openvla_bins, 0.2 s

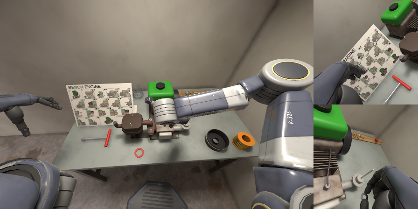R 92 96 525, 1 68 73, 69 -54 49, 5, tips 18 33 106, 18 60 108, 6 45 64, -10 42 57, -22 41 52. L -411 52 379, 0 68 73, -25 71 -66, 96, tips 15 12 123, 21 -106 124, 4 -106 125, -13 -107 122, -28 -104 102. Base. Head 5 47. Camera 675, 0 -68 -73

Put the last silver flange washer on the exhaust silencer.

94 133 141 128 130 132 2 128 128 128 128 128 128 128 128 128 128 128 128 128 128 128 128 128 128 128 128 128 255 128 128 128 128 128 128 128 128 128 128 128 128 128 128 128 128 128 128 128 128
